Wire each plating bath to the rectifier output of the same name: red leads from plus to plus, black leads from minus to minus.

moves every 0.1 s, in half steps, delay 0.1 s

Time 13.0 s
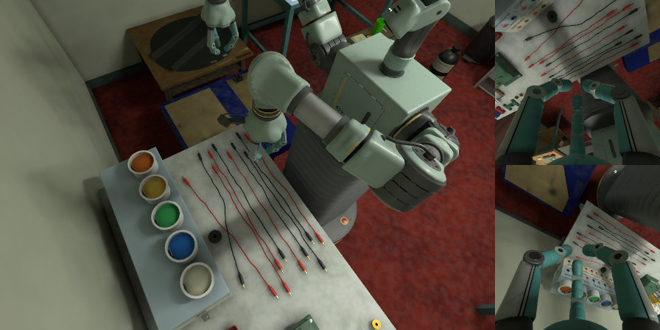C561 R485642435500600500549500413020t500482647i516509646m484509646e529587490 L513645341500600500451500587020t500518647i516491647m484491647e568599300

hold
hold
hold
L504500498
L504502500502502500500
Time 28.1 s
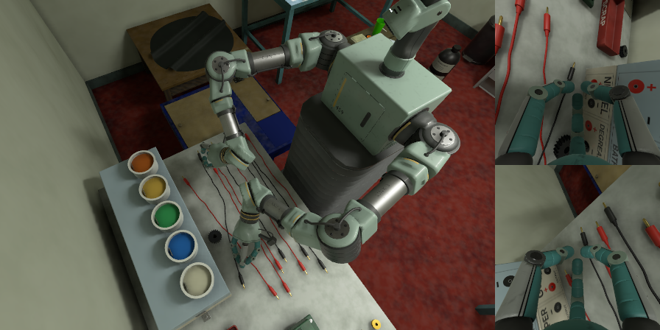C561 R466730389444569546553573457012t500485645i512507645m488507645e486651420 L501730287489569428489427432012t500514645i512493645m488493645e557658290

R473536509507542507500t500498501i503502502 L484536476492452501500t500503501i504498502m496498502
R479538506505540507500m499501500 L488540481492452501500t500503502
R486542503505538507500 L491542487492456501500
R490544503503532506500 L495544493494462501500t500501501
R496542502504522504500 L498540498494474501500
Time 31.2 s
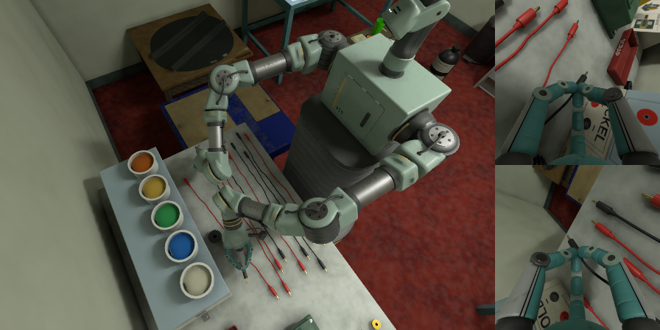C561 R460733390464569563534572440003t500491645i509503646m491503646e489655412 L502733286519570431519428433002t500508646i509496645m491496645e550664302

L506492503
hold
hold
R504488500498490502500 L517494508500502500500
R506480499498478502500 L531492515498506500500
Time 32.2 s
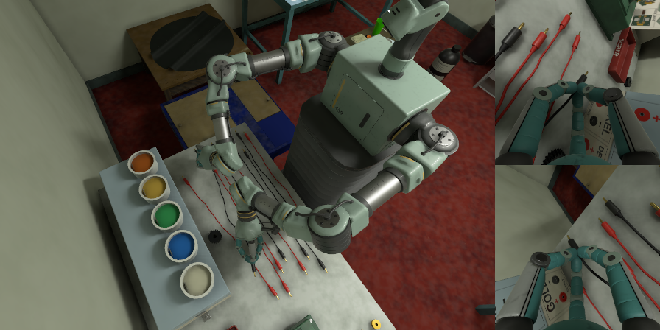C561 R462729388449569551546572448003t500491645i509503646m491503646e487652417 L510730290509569428511428432002t500508646i509496645m491496645e554658295

R538476464497448508500 L534480520494544501500
R540474462497448508500 L528474517494544501500
R542472460497448508500 L522468518494544501500
R545472456497448508500 L520460518494542501500
R547472455497448508500 L516456518494542503500
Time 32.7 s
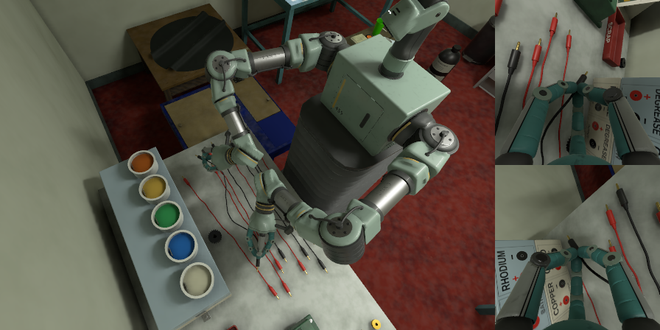C561 R468724380432567530557574464003t500491645i509503646m491503646e486649419 L514726294487566426492425434002t500508646i509496645m491496645e558654288

R549472451495448506500 L514452516494542503500
R552472447495448506500 L510450515492544503500
R555472439495448506500e503512490 L510448515492544501500
R560474432497448508500e504516480 L506444517492544503500
R563474422497448508500 L504442515494544503500
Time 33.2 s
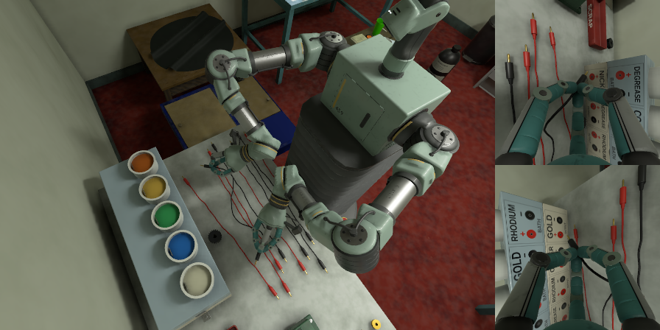C561 R477720370424565504563575482003t500491645i509503646m491503646e486648418 L516718297466563430476422442002t500508646i509496645m491496645e563649283

R567476415497448508500 L503444514494544503500
R568476409497448508500 L503446512494544503500
R568478405495448508500 L501446512494544503500
R569480403495448508500 L499448510494544503500
R566482404495448508500 L495450510492544503500
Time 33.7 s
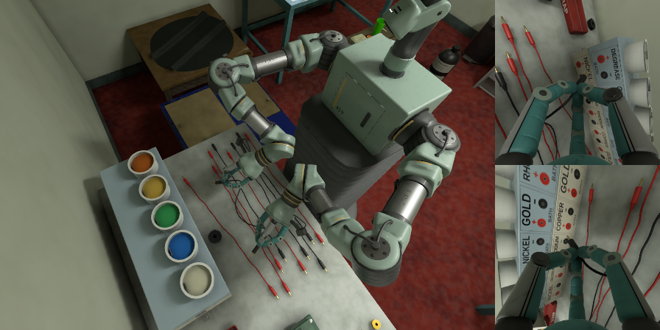C561 R489715352424561477562578502003t500491645i509503646m491503646e488650412 L515708299446559440463419454002t500508646i509496645m491496645e571646276

R560484408497448508500 L493454507494544501500
R554486411497448508500 L491460507492542501500
R548492411497458506500 L485464504494538501500
R540502406498470504500 L476470501494534503500
R511530413498482502500 L461496490
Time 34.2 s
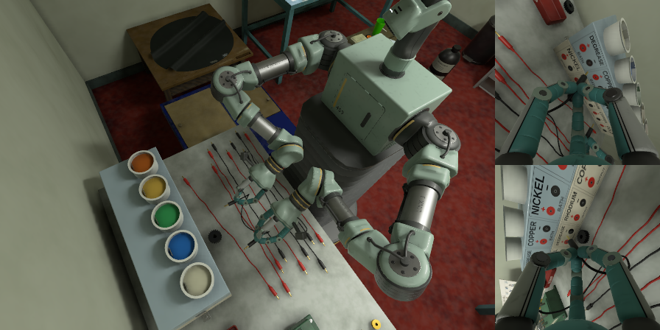C561 R499713334432557453555581519003t500491645i509503646m491503646e491653406 L513701300431556454453417469002t500507646i509496645m491496645e581644269

R474558423 L448526478
R440580437 L441552472
R423590448 L439562469500502500500
R424586458 L446560474
R431576467 L456550477
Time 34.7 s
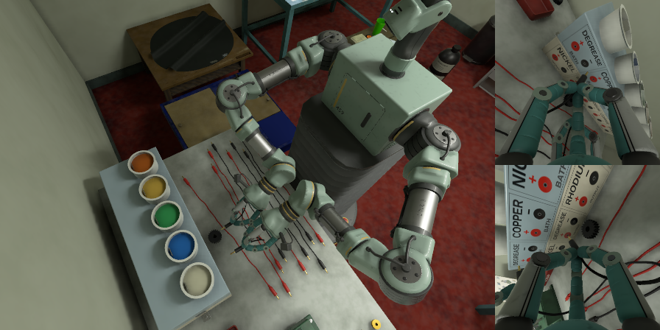C561 R493725320435557450554581522003t500491645i509503646m491503646e494660400 L503706296427555459452417473002t500507646i509496645m491496645e584648267

R446560474 L466538482
R458546481 L475530487
R475528489 L485518492
R486514497 L492510497
hold
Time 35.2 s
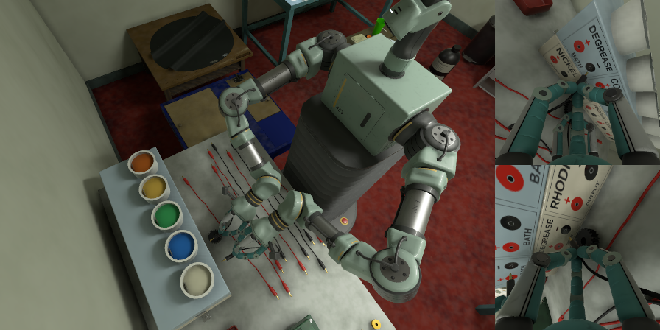C561 R484736315435556449553582522002t500491645i509503646m491503646e495667399 L497714292427555459452417473002t500507646i509496645m491496645e582653268

R500500502
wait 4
L502496504
R502496504
L499496506
L500496504
hold
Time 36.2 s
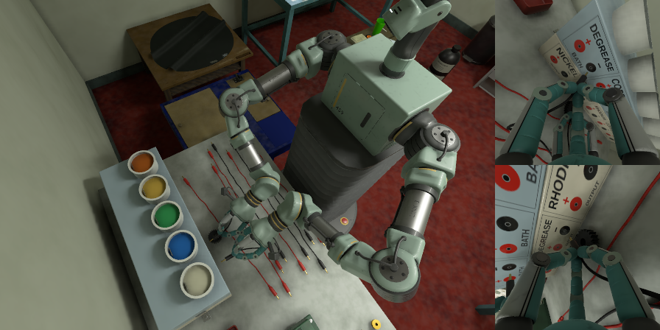C561 R484736315435556449554582522002t500491645i509503646m491503646e496667399 L497714292427555459452417473002t500507646i509496645m491496645e582653268

hold
R492500497493508511500 L490496497
R485502492486516519500 L481496492
R483504490486516521500 L477496490
R485500492 L481498492
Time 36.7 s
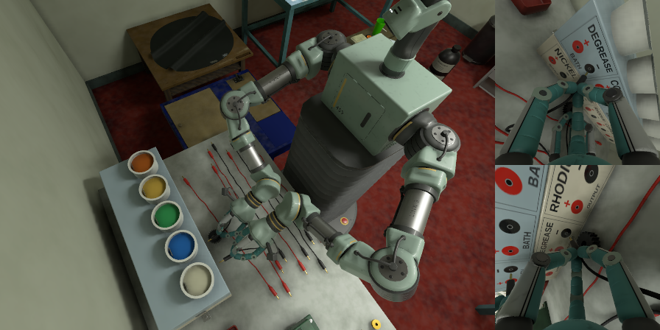C561 R482737314430551450550585517002t500491645i509503646m491503646e496669399 L495714292427555459452417473002t500507646i509496645m491496645e581653269

R486498495 L486498495
R490496497 L490496497
L494496499
hold
hold
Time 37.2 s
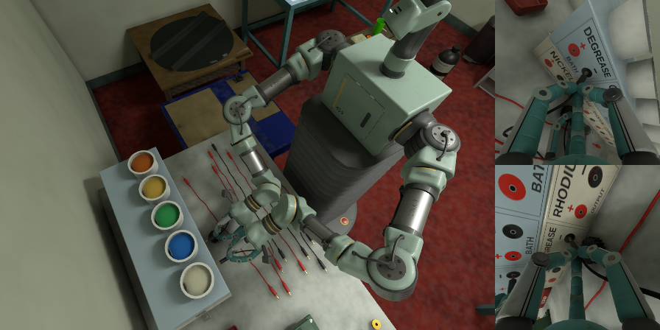C561 R480737313426547451547587513002t500491645i509503646m491503646e498673397 L492714290427555459452417473002t500507645i509496645m491496645e581653269

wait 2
R492498499 L492498497t500498499i495502498m505502498
R486498497t500502499i494499497m505498497 L486498495i494502498
R483498494t500503499m506498497e503492490 L483498492i494502497
R481496492 L481498490t500497498m506503497
R479496492 L479498490t500498499i494503497
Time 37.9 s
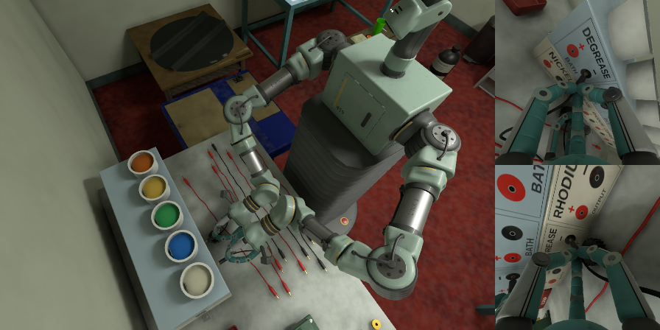C561 R479737312427547451547587513002t500492645i509504645m492504645e499673397 L491714290427555459452417473002t500507645i508495646m491495646e580653269

R475496491 L479498490t500498499
R475496491 L477496488
R469494491i494497497 L471494485
R465496490 L468494482
R461496490 L466496480500498502500
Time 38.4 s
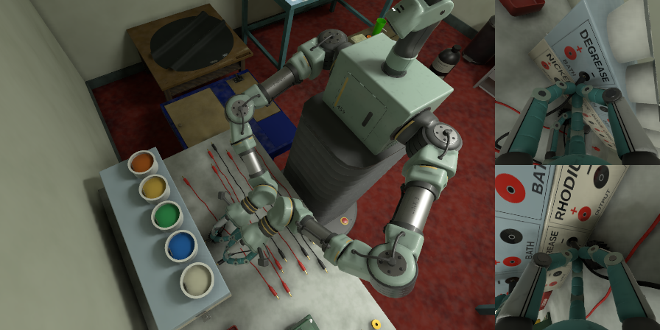C561 R477737311427547451547587513002t500493645i509505645m491505645e499672396 L490714289428556460451417473002t500505644i509493646m491494646e579652270

R461496490 L466496480
hold
R469498493 L473500485
R473500491 L477502488498500502500
R484500496 L486502495
R496500502 L498502502
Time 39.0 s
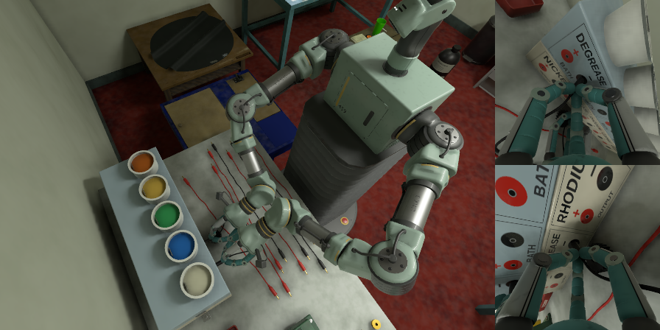C561 R476736310427548450548587513002t500494644i509506645m491506645e499671395 L488713288428556460451417472003t500505644i509493645m491493645e578652270

R504500504t500498501i497497499m503498499 L504502504t500503501i497504499m503503499
R507500507t500492502i502501501m497501501 L507500507t500508501i502500500m497500500
R507498507t500489502i506504502m494504502 L507500507t500511502i506497501m493497501
R507496507i506505502m493505502 L507498507t500509502i506496502m493496502
R509494507i506504501m494505501 L509496509i506496502m494496502
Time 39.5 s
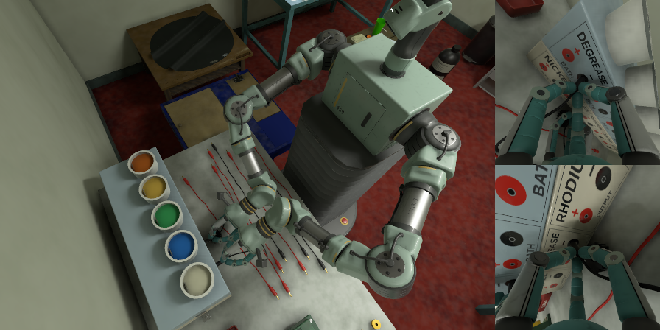C561 R476737311426547451547587513009t500486646i511506646m489505646e499672396 L488714288428556459451417473009t500513646i511494645m489494645e579652270

Ri502502500m497502500 L511492509t500502500m498498501
R509492507i501500500 Li501499500
L508492505
Li499501500
Rm501500500
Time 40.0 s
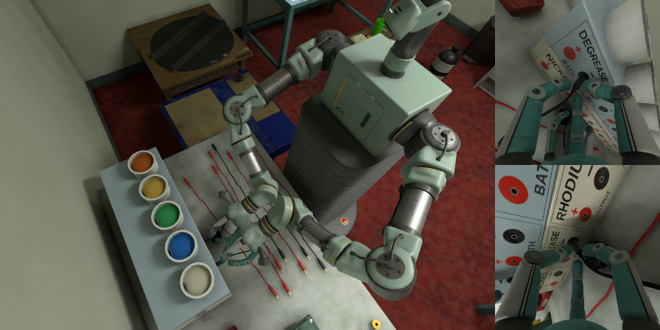C561 R477736311426546451547588513021t500482647i516509647m484509646e499672396 L490714289427555459452417473020t500518646i516490647m484491647e580652269

hold
hold
R521480514 L517486512
R543462527e491484507 L534474522e506484497
R568440539e484476516 L555460534500498500500e509476493
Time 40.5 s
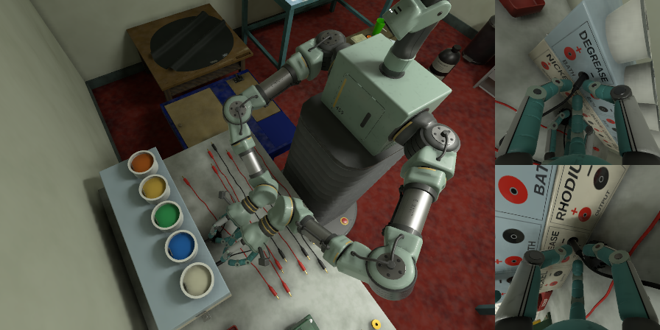C561 R478736311426547451547587513020t500482647i516509647m485509646e499672396 L490713289428556459452417473020t500518646i515491647m484491647e580652269

R585426549e484474516 L566452539500494500500
R591420554 L570452542504480498500
R587424555 L566458537506468497500
R560438557500504500500 L560472524507458495500
R530456561500508498500 L558488506507452495500
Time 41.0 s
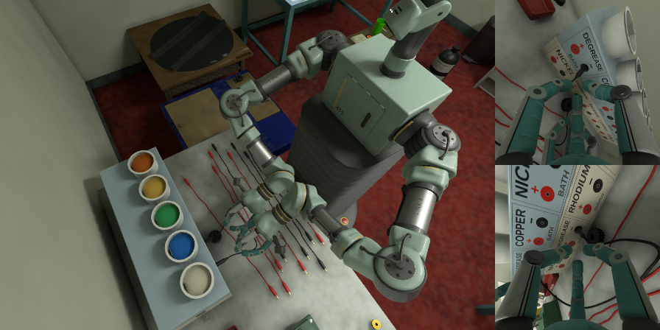C561 R492724320426547451547587513020t500482647i516509647m485509646e496668399 L501706295431556455454417468020t500518646i515491647m484491647e581648269

R492472572505520492500 L562506482507450495500
R465482581507532489500 L567520461507448495500
R444492593510540485500e477488548 L572534447507448495500
R429500599510546483500 L571542441509448495500
R414506606510546483500 L561550452509448495500
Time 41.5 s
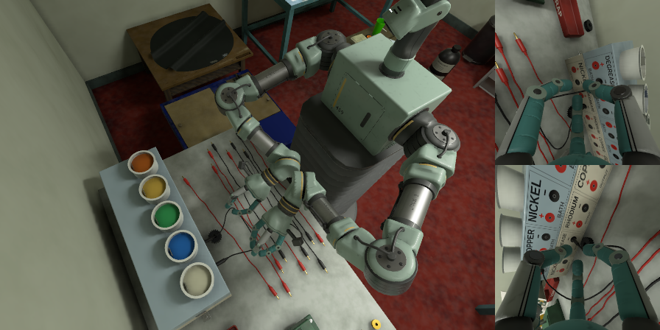C561 R491719333423551462552585509020t500482647i516509647m485509646e493668406 L513707291449561439463421451020t500518646i515491647m484491647e577646271

R408510605510548483500 L548552467509448495500
R403514602512548483500 L532554487507450495500
R405518597512548481500 L520554500507450495500
R413518583512548481500 L514552503509450495500
R422520570512548481500 L510546499509448495500
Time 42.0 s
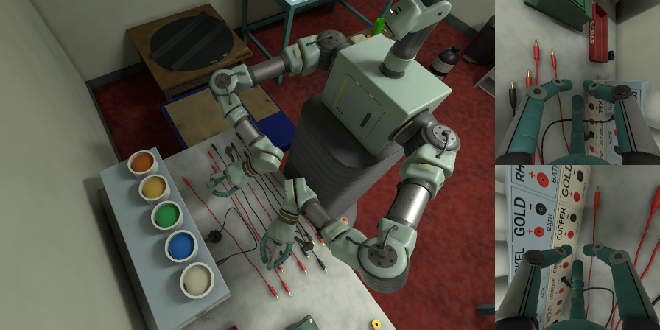C561 R474721352422562489562578497020t500482647i516509647m485509646e488665417 L523718285473566430479425437020t500518646i515491647m484491647e574648274

R436522550510546483500 L507540491509450495500
R450522533510542483500 L506534485509454495500
R468516517507530489500 L503524486506466497500
R483510508
hold
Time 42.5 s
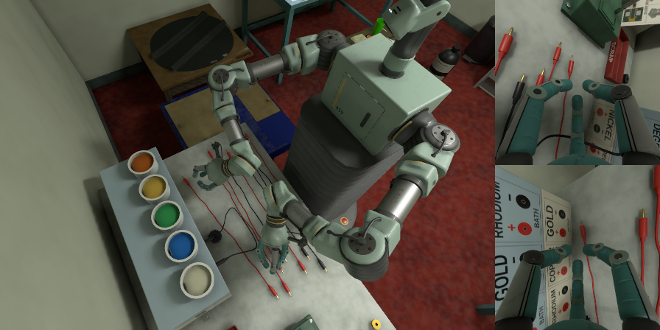C561 R462726362430570515568571484020t500482647i516509647m485509646e487664419 L524726283497570429498429430020t500518646i515491647m484491647e567650279

R500498504500504500500
hold
hold
hold
R502498500
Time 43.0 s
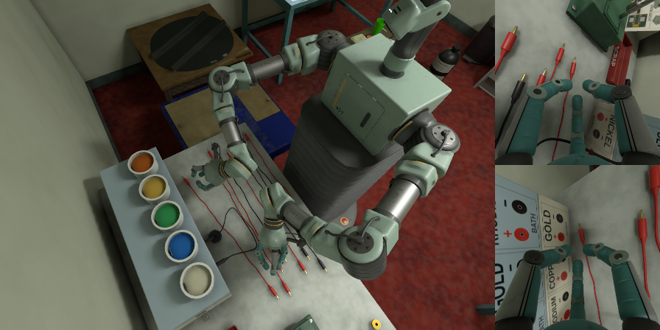C561 R461727363432571518568571481020t500482647i516509647m485509646e488664418 L524727282500571429500429429020t500518646i515491647m484491647e566650280

hold
L502496500
L502498498
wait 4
R488504501502512502500t500502499i497499499m502498499 L499504486498488500500t500498499i496502498m503502498
R472512499504526504500t500505498i494497497m505496497 L495512471494476499500t500496498i494503497m506504497
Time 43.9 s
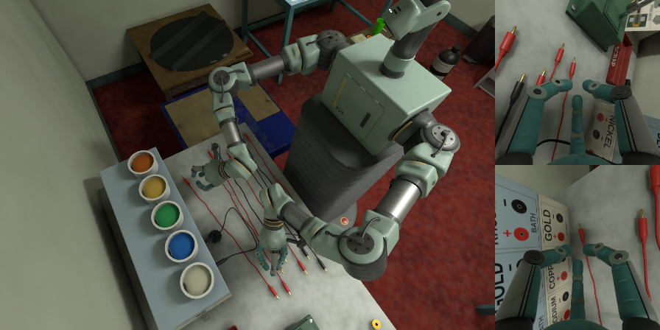C561 R461727363432571518568571481020t500482647i516509647m485509646e488664418 L524727282500571429500429429020t500518646i515491647m484491647e567651279

R460522500505538507500t500502499i498499499m501499499 L492522461492464499500t500499500i498501499m502502499
R456528497505544507500t500503499i496498498m504498498 L490528459490460497500t500498500i497502499m503502499
R460532500505544509500m502499499 L490530463490458497500t500498499
R466534500505544509500 L491534467490458497500t500501501i503498502m497498502
R474536501505544509500i499499500m501499500 L493536475490458499500
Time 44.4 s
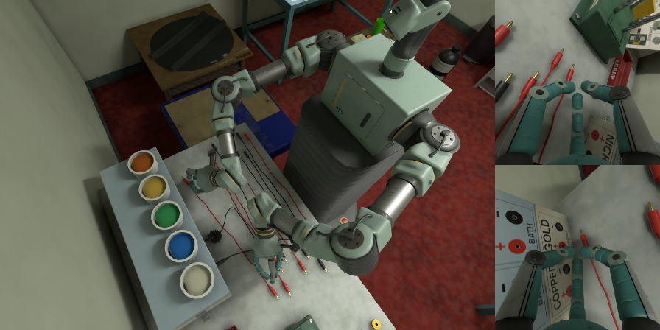C561 R454731363435568534561574470010t500486645i511506644m489506644e491667409 L523731276515567428513426434010t500514645i510494645m489494645e563654283

R480538500503544508500t500498501i502501502m498501502 L494538481492458499500m497498502
R486542501503542508500t500497502i504502503m496502503 L497542486492462499500
R492542499503536506500 L497542490492466499500
R498540502 L500540496
R502534502502514502500 L502534500
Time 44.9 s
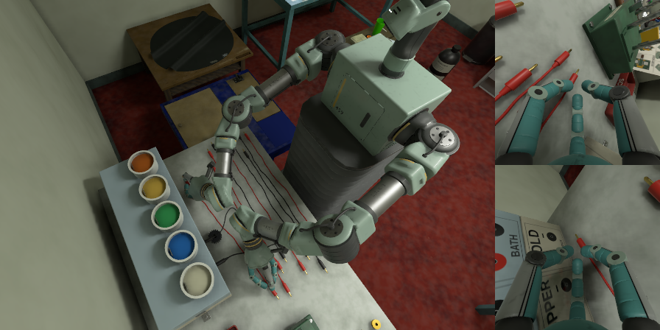C561 R450739363444563553547577457015t500484646i513507646m487508646e500675395 L523739271535563431528422443017t500516647i514492647m486492647e557662291

R504524504 L502524502
R504514504 L502516502
R504506504
R504506504 L502506502i500499500
Ri501503501m500503501
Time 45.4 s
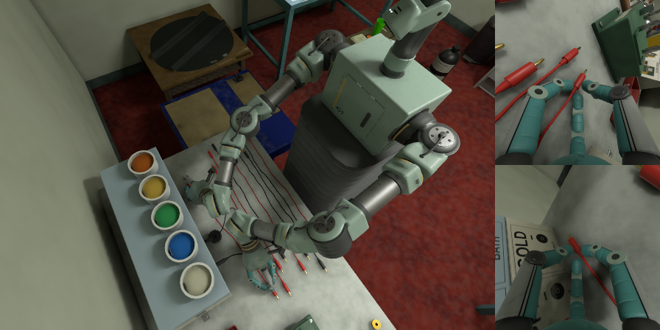C561 R450743362446562557543578455015t500484647i514506646m486506646e506679390 L523743271538562432531422446016t500516647i514493646m486493646e556667294

hold
Ri501504501m499505501 L502502500i500497501m499497501
Rt500505500i496501501m504502501 Lt500496500i496499501m504499501
Ri495500501m504500501 Lt500495500i495500501m504500501
Rt500505500m505500501 Lt500495500i495500500m505501500
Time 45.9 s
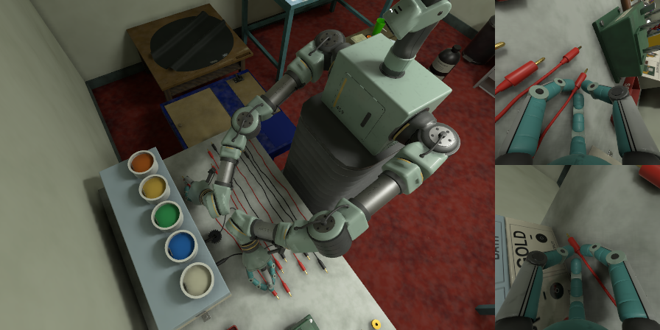C561 R450744362446562557543578455011t500486647i513505647m487505646e506680389 L522744271538562432531422446012t500514647i513495647m487495647e556667294

Rt500503499i496501499m503501499 Lt500498499i496500499m504500499
Rt500505498i493499497m506499497 Lt500495498i493501497m507502497
Rt500505498m506499497
hold
R503496506 L502494502i494501498
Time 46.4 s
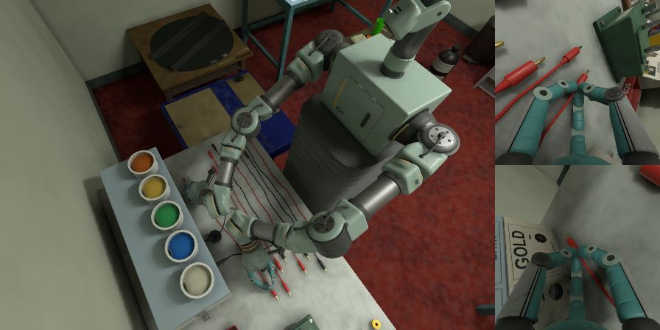C561 R450744362446562557543578455003t500491646i509503646m491503645e506680389 L522744271538562432531422446003t500509646i509497646m491497646e556667294

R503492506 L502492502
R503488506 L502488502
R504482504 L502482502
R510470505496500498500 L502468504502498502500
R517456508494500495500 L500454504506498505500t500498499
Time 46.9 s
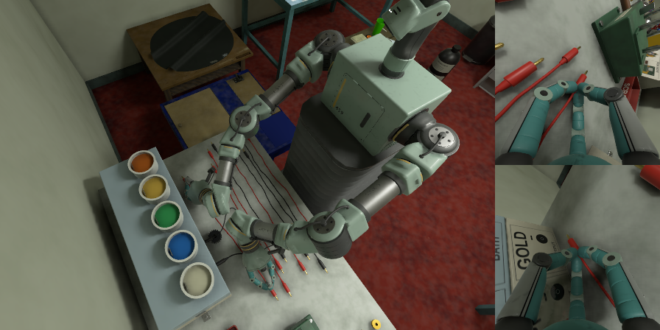C561 R450743363447562557543578455002t500492646i509504646m491504646e505679390 L522743271538562432530422446002t500508646i509496646m491497646e556667294

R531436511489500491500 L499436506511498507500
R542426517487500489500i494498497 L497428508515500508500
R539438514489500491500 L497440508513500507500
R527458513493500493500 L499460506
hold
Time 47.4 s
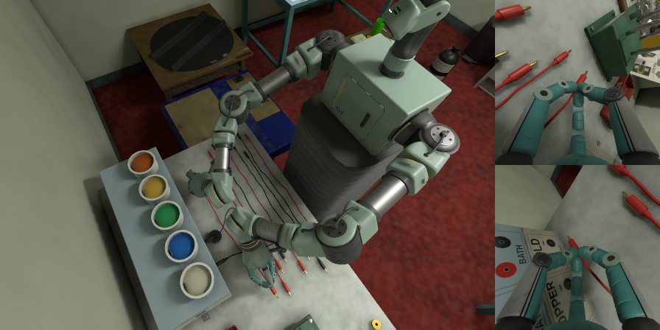C561 R455733364450569553547573450002t500492646i509504646m491504646e497671399 L522733272536568436534427441002t500508645i509496646m491497646e558657289

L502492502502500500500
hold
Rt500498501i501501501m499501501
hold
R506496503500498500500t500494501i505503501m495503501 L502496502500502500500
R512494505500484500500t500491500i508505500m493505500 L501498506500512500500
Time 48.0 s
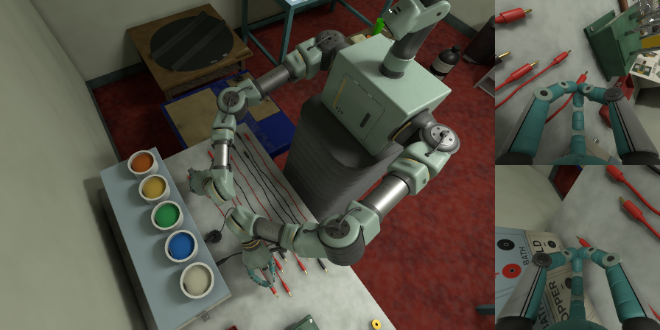C561 R456732365451570552548572450002t500491646i508504646m492504646e495669401 L522732272536569437534428440002t500508645i509496646m491496646e558656288

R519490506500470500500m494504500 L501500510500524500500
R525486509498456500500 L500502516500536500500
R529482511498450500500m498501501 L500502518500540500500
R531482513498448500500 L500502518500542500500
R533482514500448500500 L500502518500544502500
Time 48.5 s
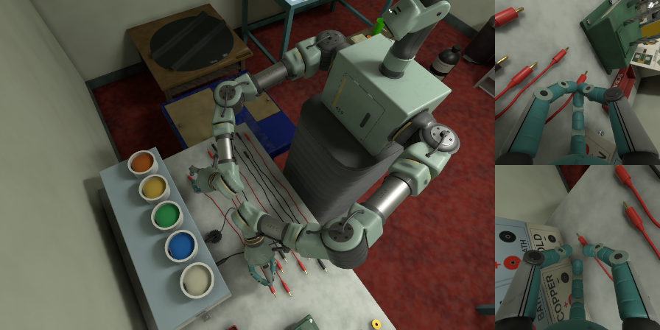C561 R458731365442570542556572459019t500482646i516509646m485509646e492668408 L521732274527569433525428435002t500508645i509496646m491497646e560655286

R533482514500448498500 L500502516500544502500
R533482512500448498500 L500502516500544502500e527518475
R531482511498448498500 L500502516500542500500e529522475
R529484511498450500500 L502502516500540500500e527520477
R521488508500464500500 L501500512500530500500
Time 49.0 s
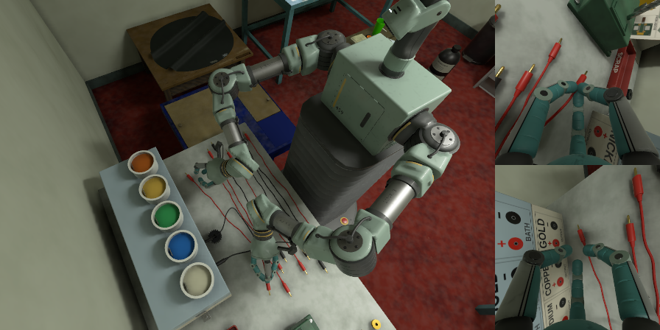C561 R464728367432571521568571480020t500482646i516509646m484509647e488667420 L520733276507569428507428431002t500508645i509496646m491497646e565657281

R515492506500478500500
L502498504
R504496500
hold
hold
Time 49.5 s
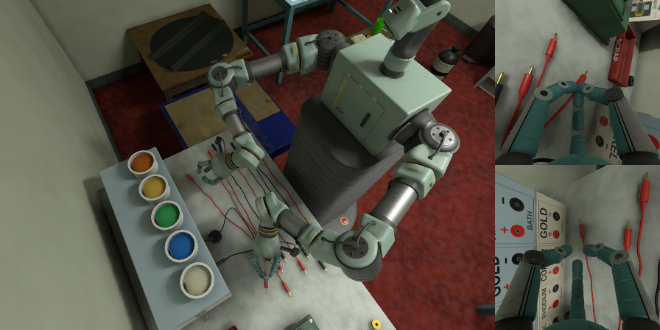C561 R466727367430571509570571491020t500482646i516509646m484509647e486668427 L520734278497569428498428431002t500508645i509496646m491497646e567658279

R486504503502514502500t500502500i498499500m502499500
R472510503502526504500t500503499i497498499m505497498
R462518500503538508500t500502500i498499500m501499499
R460522500503544508500t500502499i497498499m504498498
R462524500505546509500t500499501i501501501m499501501
